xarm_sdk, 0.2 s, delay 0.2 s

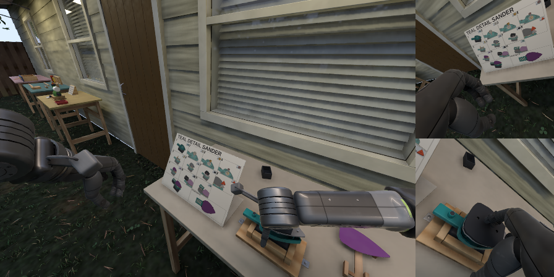R 411 -197 147, 0 0 -100, 76 -65 0, 96, tips 15 -12 123, 24 106 124, 6 106 125, -10 41 66, -21 40 60. L 371 222 323, 0 0 -100, -98 18 0, 19, tips 15 -30 124, 24 -63 125, 7 -64 125, -10 -41 66, -21 -39 60. Base. Camera 103 0 615, 89 -1 -46, -1 -100 0
right.set_servo_cartesian([411.0, -196.9, 147.0, -179.9, 0.3, 49.1])
right.set_gripper_position(850)
right.move_thumb(14.8, -12.1, 123.0)
right.move_index(23.7, 105.8, 124.0)
right.move_middle(6.2, 106.4, 124.9)
right.move_ring(-9.9, 40.7, 66.3)
right.move_little(-21.0, 39.5, 59.6)
left.set_servo_cartesian([371.5, 222.1, 323.3, -179.8, 0.1, -100.2])
left.set_gripper_position(168)
left.move_thumb(15.2, -29.6, 124.3)
left.move_index(23.9, -63.2, 124.9)
left.move_middle(6.6, -63.9, 124.8)
left.move_ring(-10.2, -40.7, 66.3)
left.move_little(-21.4, -39.2, 59.6)
base.move(0.0, 0.0, 0.0)

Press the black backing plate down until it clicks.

right.set_servo_cartesian([407.5, -194.3, 126.7, -179.9, 0.3, 49.1])
right.move_thumb(15.1, -11.4, 123.1)
right.move_index(23.6, 105.9, 124.0)
right.move_middle(6.1, 107.1, 125.7)
right.move_little(-21.3, 39.6, 59.3)
left.set_servo_cartesian([369.7, 223.1, 323.8, -179.7, 0.1, -100.2])
left.set_gripper_position(171)
left.move_thumb(15.3, -29.4, 124.4)
left.move_index(23.7, -63.8, 125.5)
left.move_middle(6.6, -63.9, 124.7)
left.move_ring(-10.3, -40.9, 66.3)
left.move_little(-20.8, -38.8, 59.3)
base.move(0.1, 0.0, 0.0)
